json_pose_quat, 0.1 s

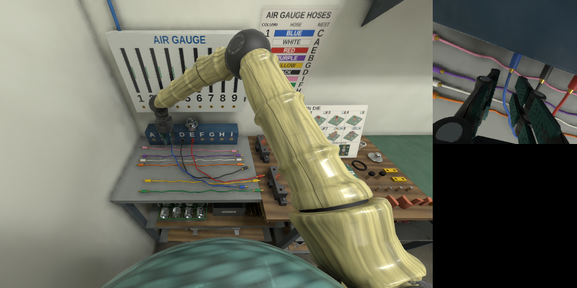R 826 122 957, 0 0 -100, -13 -99 0, 28. Base. Camera 130 -16 1565, 70 -14 -70, -19 -98 0
{"arm": {"position": [0.826, 0.122, 0.957], "rotation": [0.000, -0.998, 0.066, -0.002], "gripper": 0.028}, "base": [0.000, 0.000, 0.000]}

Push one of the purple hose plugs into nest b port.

{"arm": {"position": [0.816, 0.138, 0.970], "rotation": [0.001, -1.000, -0.010, -0.001]}}
